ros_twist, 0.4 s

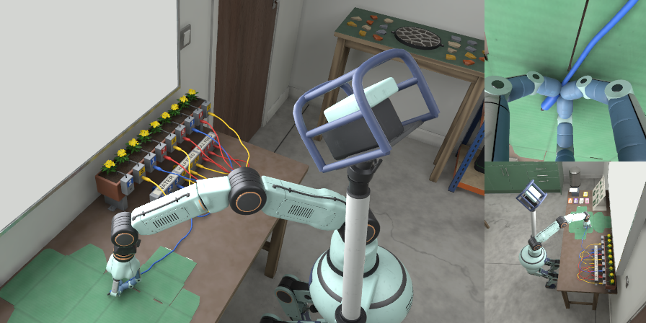R 531 419 6, 5 13 -99, -95 32 -1, 2, tips 0 -14 132, 2 2 133, -9 5 131. Base. Camera -53 1008 1228, 28 -70 -65, -90 -43 8

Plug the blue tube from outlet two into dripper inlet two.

twist: {linear: {x: 0.000, y: 0.000, z: 0.064}, angular: {x: 0.00, y: 0.00, z: 0.00}}
gripper: {position: 0.013}
thumb: {thumb_x: 0.000, thumb_y: 0.011, thumb_z: -0.007}
index: {index_x: -0.011, index_y: -0.007, index_z: -0.012}
middle: {middle_x: 0.012, middle_y: -0.006, middle_z: -0.011}
cmd_vel: {linear: {x: 0.000, y: 0.000}, angular: {z: 0.000}}
